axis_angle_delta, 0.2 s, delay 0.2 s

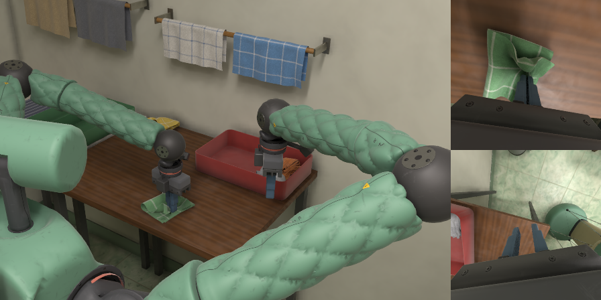R 641 -191 172, 0 0 -100, -87 -50 0, 25. L 606 112 15, 0 0 -100, -7 -100 0, 2. Camera -357 -710 903, 73 48 -48, 56 -83 2

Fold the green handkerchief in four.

right position: 0.0 0.0 0.0; rotation: -0.98 0.17 0.09 0.1
left position: 0.0 0.4 1.0; rotation: 0.97 0.20 0.12 0.2; gripper: 0.4
